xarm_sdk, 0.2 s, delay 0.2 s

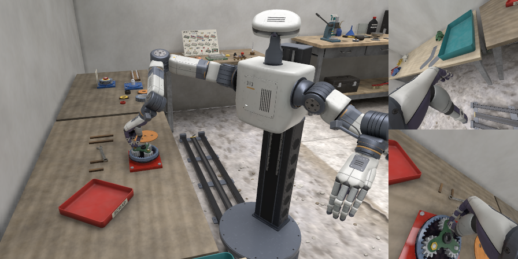R 535 -349 88, 0 0 -100, 70 -71 -1, 0, tips 16 41 124, 16 55 125, 6 43 71, -10 41 64, -22 39 57. L 408 473 188, 0 0 -100, -100 0 0, 96, tips 15 12 123, 21 -106 124, 4 -106 125, -13 -107 122, -28 -104 102. Base. Camera 1121 652 705, -62 -65 -44, -72 69 -1
right.set_servo_cartesian([535.1, -349.3, 87.6, -179.7, 0.1, 44.6])
right.set_gripper_position(0)
right.move_thumb(15.7, 40.8, 123.5)
right.move_index(16.5, 54.7, 125.0)
right.move_middle(6.2, 43.3, 71.4)
right.move_ring(-9.7, 40.9, 63.7)
right.move_little(-21.5, 39.3, 57.3)
left.set_servo_cartesian([407.9, 473.3, 188.0, -179.9, -0.1, -90.1])
left.set_gripper_position(850)
left.move_thumb(15.0, 12.0, 123.1)
left.move_index(21.1, -105.6, 124.2)
left.move_middle(4.0, -106.2, 125.3)
left.move_ring(-12.6, -106.9, 121.5)
left.move_little(-28.1, -104.4, 102.2)
base.move(0.0, 0.0, 0.0)

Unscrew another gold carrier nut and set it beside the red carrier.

right.set_servo_cartesian([534.2, -349.9, 82.7, -179.6, 0.3, 93.4])
right.move_thumb(14.9, 41.0, 123.5)
right.move_index(16.5, 52.7, 125.0)
right.move_middle(6.2, 43.3, 71.0)
right.move_ring(-9.7, 41.0, 62.9)
right.move_little(-21.5, 39.3, 57.2)
left.set_servo_cartesian([408.7, 472.6, 187.8, -180.0, 0.0, -90.1])
base.move(0.1, 0.1, 0.0)
